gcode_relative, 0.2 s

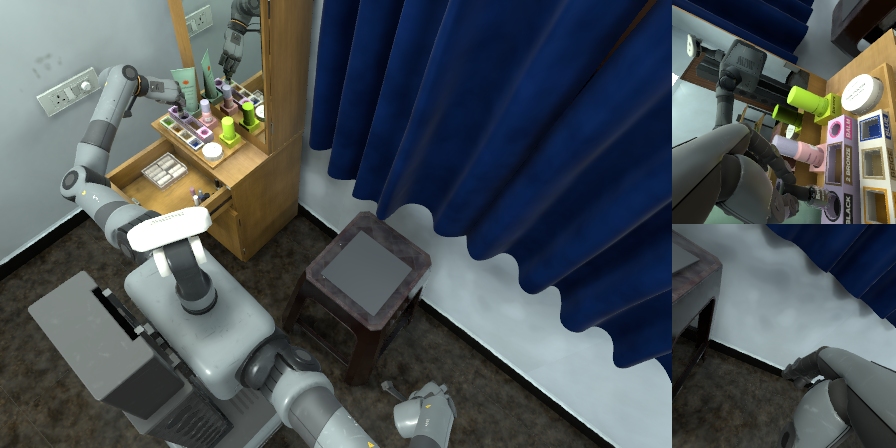R 339 -469 132, 0 0 -100, 97 -25 -1, 96, tips 17 -13 122, 29 106 123, 6 107 125, -18 107 121. L 458 704 266, 45 22 -86, -71 67 -20, 0, tips 16 -35 123, 25 -58 125, 6 -44 64, -14 -43 57. Base. Camera -47 -330 1365, 43 28 -86, 68 -72 11

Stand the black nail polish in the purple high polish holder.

T2 G91 G1 X7.7 Y3.0 Z-6.9 A0.0 B0.0 C0.0 S0.0
